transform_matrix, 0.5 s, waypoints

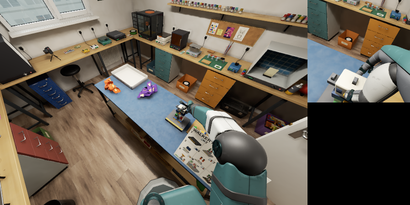R 292 662 1009, -30 34 -89, 82 57 -6, 19, tips 16 24 124, 15 72 125, 7 45 63. Base. Head 77 52. Camera -43 246 1688, 14 60 -79, 98 -22 0
matrix: -0.487 0.818 -0.305 0.292 0.749 0.571 0.336 0.662 0.449 -0.065 -0.891 1.009; gripper: 0.019; thumb: 0.016 0.024 0.124; index: 0.015 0.072 0.125; middle: 0.007 0.045 0.063
base: 0.000 0.000 0.000
head: 1.349 0.905

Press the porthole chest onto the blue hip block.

matrix: -0.486 0.819 -0.307 0.293 0.751 0.570 0.333 0.662 0.447 -0.068 -0.892 1.010; gripper: 0.023; thumb: 0.015 0.020 0.124; index: 0.015 0.076 0.125
base: 0.000 0.000 0.001
head: 1.349 0.906
